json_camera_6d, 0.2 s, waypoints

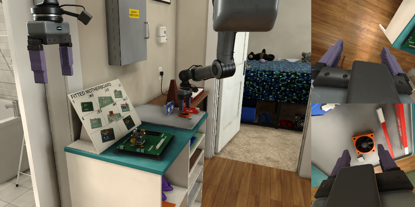R 186 26 1595, 0 96 28, 65 -21 73, 68. L -246 -72 609, 0 96 28, 24 -28 93, 94. Base. Camera 1321, 0 -96 -28
{"right": {"position": [0.186, 0.026, 1.595], "rotation": [-0.764, -0.179, 0.620, 0.646, -0.212, 0.734], "gripper": 0.068}, "left": {"position": [-0.246, -0.072, 0.609], "rotation": [-0.971, -0.064, 0.232, 0.241, -0.277, 0.930], "gripper": 0.094}, "base": [0.000, 0.000, 0.000]}

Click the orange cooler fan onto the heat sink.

{"right": {"position": [0.188, 0.043, 1.603], "rotation": [-0.766, -0.178, 0.618, 0.643, -0.216, 0.735], "gripper": 0.068}, "left": {"position": [-0.246, -0.072, 0.609], "rotation": [-0.971, -0.064, 0.232, 0.241, -0.276, 0.931], "gripper": 0.094}, "base": [0.000, 0.000, 0.000]}
